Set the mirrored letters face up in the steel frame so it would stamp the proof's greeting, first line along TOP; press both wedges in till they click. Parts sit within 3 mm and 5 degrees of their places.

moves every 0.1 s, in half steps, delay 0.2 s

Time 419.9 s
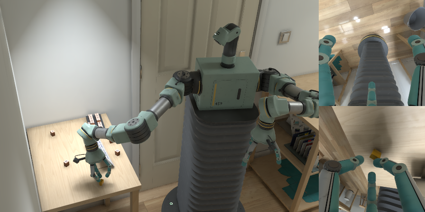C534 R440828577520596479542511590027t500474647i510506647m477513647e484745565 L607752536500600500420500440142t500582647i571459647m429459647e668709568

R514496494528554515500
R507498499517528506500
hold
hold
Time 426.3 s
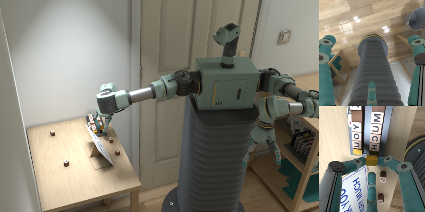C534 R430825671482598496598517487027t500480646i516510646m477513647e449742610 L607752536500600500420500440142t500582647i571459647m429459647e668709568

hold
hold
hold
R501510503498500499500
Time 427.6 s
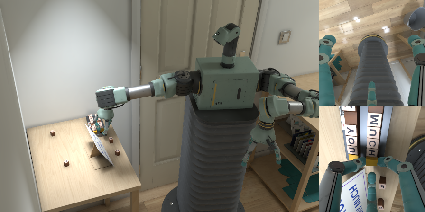C534 R430831673483598494598516486027t500480646i516510646m477513647e447739616 L607752536500600500420500440142t500582647i571459647m429459647e668709568

R497504501506500485500e499486497
R494504499506500480500
R495506497506500480500
R496504500506500485500
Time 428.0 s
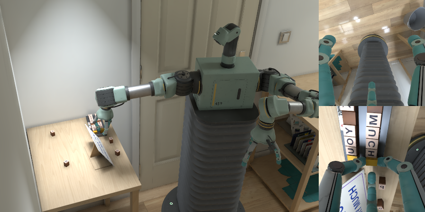C534 R430831673487599496598512486027t500480646i516509646m477513647e447737616 L607752536500600500420500440142t500582647i571459647m429459647e668709568

R498502499503500490500
R499500502
hold
hold
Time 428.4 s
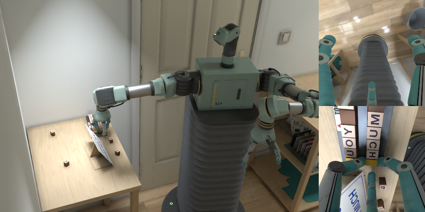C534 R429833672498600499599502486027t500480646i516510646m477513647e447737616 L607752536500600500420500440142t500582647i571459647m429459647e668710568

hold
R502498501
hold
hold
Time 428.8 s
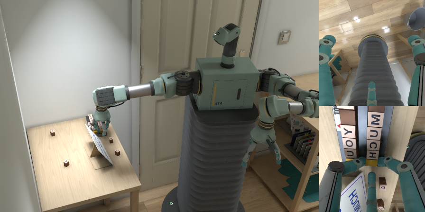C534 R429833672498600499599501487027t500480646i516510646m477513647e447737616 L607752536500600500420500440142t500582647i571459647m429459647e668710568

R503496499
hold
hold
hold
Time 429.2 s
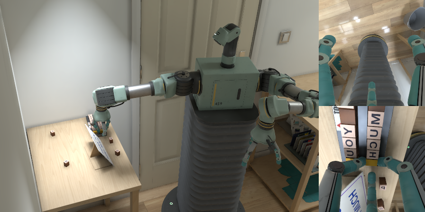C534 R429833672498600499599502487027t500480646i516510646m477513647e447737616 L607752536500600500420500440142t500582647i571459647m429459647e668710568

R501498503t500499501i507504500
Rt500498501i510506499
Ri508505498
Rt500498501i506504499
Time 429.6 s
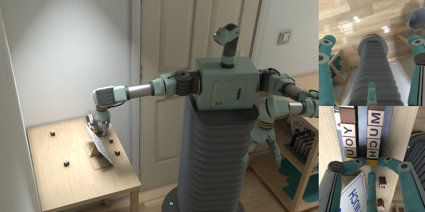C534 R430833672498600499599502487028t500480646i517510646m477513647e447737616 L607752536500600500420500440142t500582647i571459647m429459647e668710568

Rt500498501i500500501
hold
Rt500498500i497498501
Rt500499500
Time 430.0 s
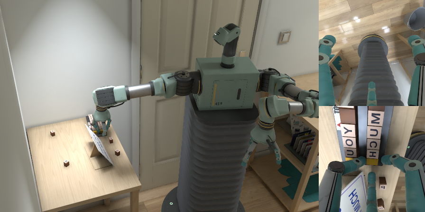C534 R430833672498600499599502487035t500479647i525515645m477513647e447737616 L607752536500600500420500440142t500582647i571459647m429459647e668710568

Rt500499499
Rt500500499
hold
hold
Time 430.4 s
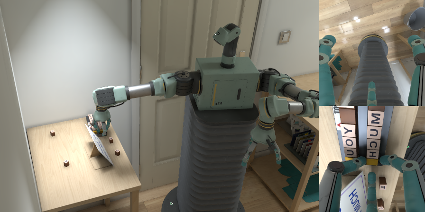C534 R429833672498600499599502487033t500479647i523513646m477513647e447737616 L607752536500600500420500440142t500582647i571459647m429459647e668710568

R502488501t500500501
R502478501t500500502
R501472503500502500500
R501474507501506498500t500501500
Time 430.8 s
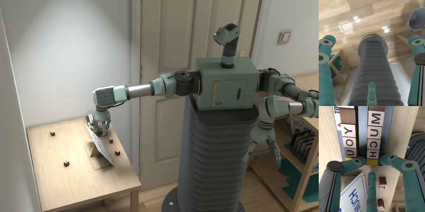C534 R429833672498600499599502486033t500479646i522513646m477513647e447737616 L607752536500600500420500440142t500582647i571459647m429459647e668710568

R499484511501510498500i500500501
R496492512502512496500t500500499
hold
hold
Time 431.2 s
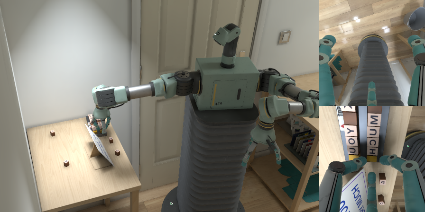C534 R429829672499600500599501484033t500480647i523513646m477513647e447737614 L607752536500600500420500440142t500582647i571459647m429459647e668710568

hold
hold
R503496504t500505500i495497500m505497500
R503496504499502502500
Rt500505500m505497500
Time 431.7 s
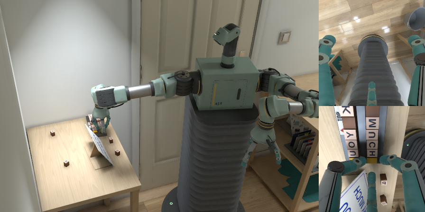C534 R429829673500600500598500480033t500479646i522513647m477513647e447737614 L607752536500600500420500440142t500582647i571459647m429459647e668710568

Rt500505500i495497500m505497500
Rt500505500i495497500m505497500
R501500503t500505500i495497500m505497500
Rt500505500i495497500m505497500
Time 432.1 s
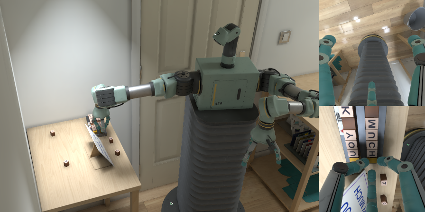C534 R429828673499600500598501479019t500486647i517510647m483509647e447737615 L607752536500600500420500440142t500582647i571459647m429459647e668710568

R502502501t500505500i495497500m505497500
R502504501t500505500i495497499m506497499
R502506501t500504500i495497499m506497499
R501508503t500503500i495497500m505497500
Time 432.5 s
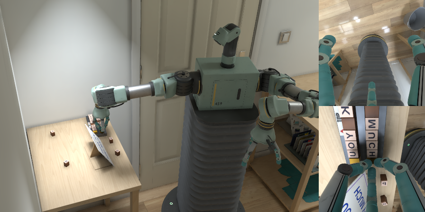C534 R429829673499600500598501479006t500492647i511506647m489506647e447737615 L607752536500600500420500440142t500582647i571459647m429459647e668710568

R501510503m505497500
R502516501i495497500
R501522498t500513493i485490490m517490489
Rt500524484i472483476m530482474
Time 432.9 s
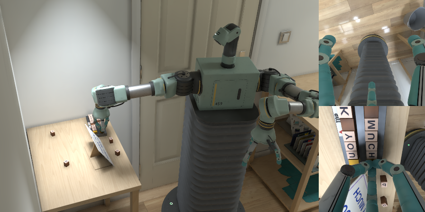C534 R429830674499600500598501479000t500494647i507505647m492505648e447737616 L607752536500600500420500440142t500582647i571459647m429459647e668709568

R499520497t500532475i464478462m538478459
Rm537478461
Ri466478464
hold
R501516498t500530477i466478465m536478462
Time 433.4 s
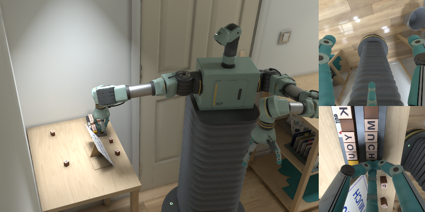C534 R429830674499600501598501479000t500497646i504505646m494505647e446737616 L607752536500600500420500440142t500582647i571459647m429459647e668709568

R502506501500500500500t500523484i473482476m529482473
R504496502t500507495i489492492m513492490
R503488504t500495500i502499500m499499498
R496482500t500494501i504500501m498501500
R466480487m498501500
R439486475498500499500
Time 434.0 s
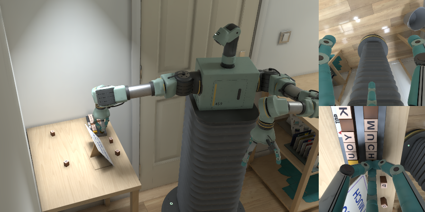C534 R429830674499600501598501479000t500494646i506504646m493504647e447737616 L606752536500600500420500440142t500582647i571459647m429459647e668709568

R444496478
R469504491
R493508501
R499510502
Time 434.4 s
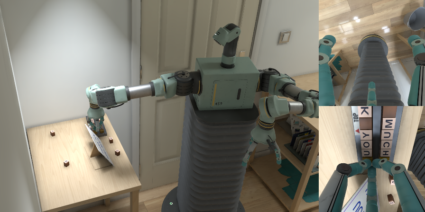C534 R421828671500600500598500479003t500490647i508505647m491505647e447737615 L607752536500600500420500440142t500582647i571459647m429459647e668710568

R502512501
R502512501
R502516501
R503520499
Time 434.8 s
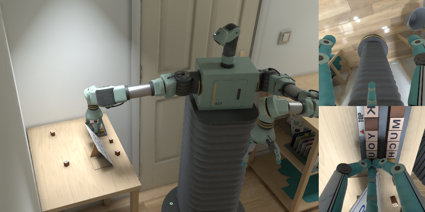C534 R419830670500600500598500479003t500490647i508505646m491505647e447737616 L607752537500600500420500440142t500582647i571459647m429459647e668709568

Re496494512
R503518499i502500501
hold
Rt500498502i503500502
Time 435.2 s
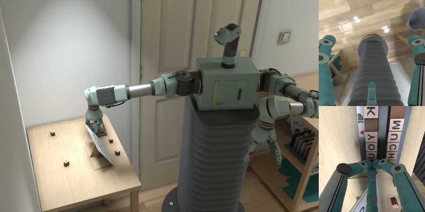C534 R419830671499600501598501479002t500491646i507505646m491505647e446737617 L607752536500600500420500440142t500582647i571459647m429459647e668709568

Rt500497502
R503516499t500491502i508502502m496502500
R503506499500500500500t500481502i517507502m489506500
R502492501t500471501i528514501m482510500
R501474503t500462501i538521501m477513500
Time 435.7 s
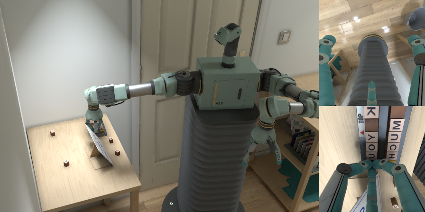C534 R419830671499600501598501479003t500491645i507505645m491505647e446736617 L607752536500600500420500440142t500582647i571459647m429459647e668709568

R503458506t500473499i534519499m481511500
R518434509t500491500i514509500
R530418516499500502500t500502501i498500501
R546406524t500505501i491496501
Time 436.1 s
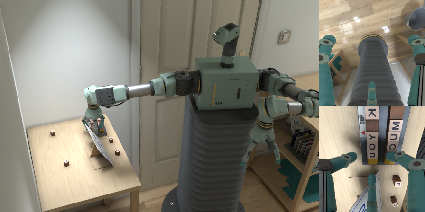C534 R419828671499600501598501479068t500455646i541522646m469518647e447736615 L606752537500600500420500440142t500582647i571459647m429459647e668709568

R558404532
R567408539
R575416543
R577430542
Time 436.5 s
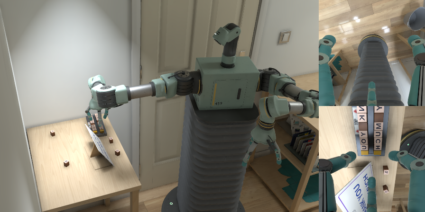C534 R426812674498600501598502479070t500457647i538522646m464521647e448734610 L607752536500600500420500440142t500582647i571459647m429459647e668709568

R575444541
R563462535
R549474527
R528486516
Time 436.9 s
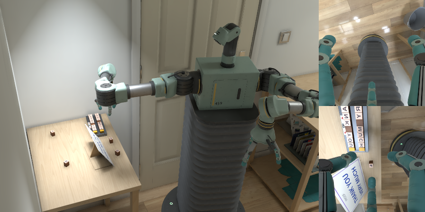C534 R439799681498600501598503479069t500458647i537521646m463521647e447732612 L607752537500600500420500440142t500582647i571459647m429459647e668709568

hold
hold
hold
hold
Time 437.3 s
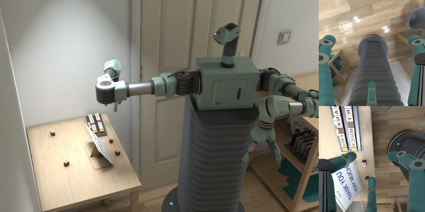C534 R445796684498600501598502479069t500458647i537521646m463521647e446731615 L607752536500600500420500440142t500582647i571459647m429459647e668709568

hold
hold
R503498504
hold
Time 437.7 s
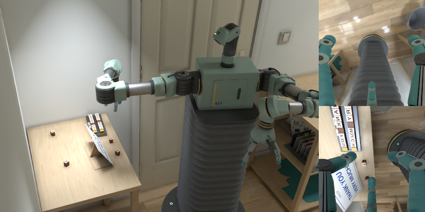C534 R445796684498600501598502479069t500458647i537521646m463521647e446731615 L607752536500600500420500440142t500582647i571459647m429459647e668709568

hold
hold
hold
hold
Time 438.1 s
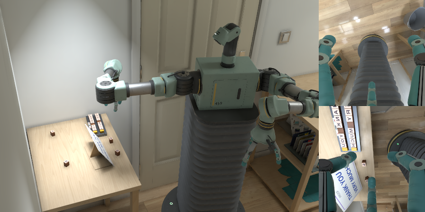C534 R445796685498600501598502479069t500458647i537521646m463521647e446731616 L607752536500600500420500440142t500582647i571459647m429459647e668709568

done
